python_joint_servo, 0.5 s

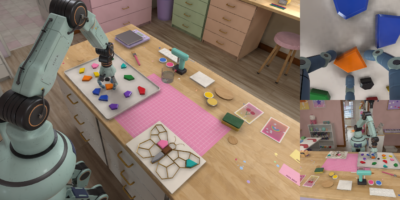R joints -27 42 99 -7 32 -65, 436 238 23, 0 0 -100, -13 99 0, 58, tips 0 -36 146, 32 19 146, -32 19 146. Torso joints 270. Base. Camera -37 -645 891, 47 52 -71, 75 -66 2
arm.servo_j([-0.472, 0.734, 1.732, -0.123, 0.556, -1.129])
arm.gripper.move(0.058)
arm.move_thumb(0.000, -0.036, 0.146)
arm.move_index(0.032, 0.019, 0.146)
arm.move_middle(-0.032, 0.019, 0.146)
torso.move(0.270)
base.move(0.000, 0.000, 0.000)

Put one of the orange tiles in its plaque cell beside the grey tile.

arm.servo_j([-0.471, 0.745, 1.730, -0.124, 0.546, -1.128])
arm.gripper.move(0.042)
arm.move_thumb(0.000, -0.028, 0.146)
arm.move_index(0.024, 0.014, 0.146)
arm.move_middle(-0.026, 0.015, 0.146)
